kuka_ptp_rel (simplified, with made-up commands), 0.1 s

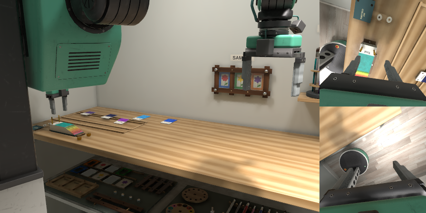R joints -1 125 -20 132 -73 53 -150, 361 -449 321, 0 0 -100, 0 -100 0, 110. L joints 58 107 -103 114 79 -46 -56, 254 610 105, 1 0 -100, 92 39 1, 67. Torso joints 822. Base. Camera -257 -757 424, 64 73 -22, 75 -66 -1

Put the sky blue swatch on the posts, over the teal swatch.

R: PTP_REL {A1 0.16, A2 0.02, A3 -0.19, A4 0.06, A5 -0.02, A6 -0.05, A7 -0.05}
L: PTP_REL {A1 0.34, A2 -3.35, A3 1.53, A4 -1.25, A5 -0.82, A6 -1.68, A7 7.63}
